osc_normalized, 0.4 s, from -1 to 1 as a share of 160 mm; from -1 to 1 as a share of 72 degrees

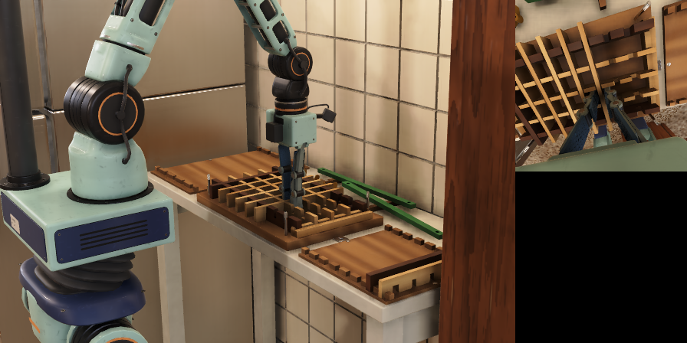R 426 23 46, 0 0 -100, 1 -100 0, 16. Base. Camera -465 -1295 590, 50 81 -29, 85 -53 -3

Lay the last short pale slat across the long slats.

[-0.002, -0.188, 0.226, 0.000, 0.000, 0.000, 0.77, 0.000, 0.000, 0.000]
